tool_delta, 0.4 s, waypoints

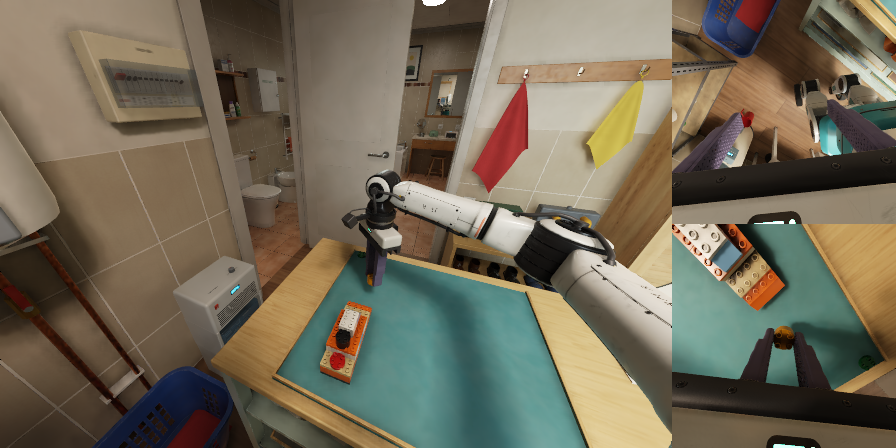R 103 419 470, 0 100 1, -32 -1 95, 30. L -330 176 -37, 0 100 0, 94 0 34, 128. Base. Head -20 29. Camera 501, 0 48 88, 100 0 0

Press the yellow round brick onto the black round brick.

R569433464501500451487 L500500500 B500500500 E501500
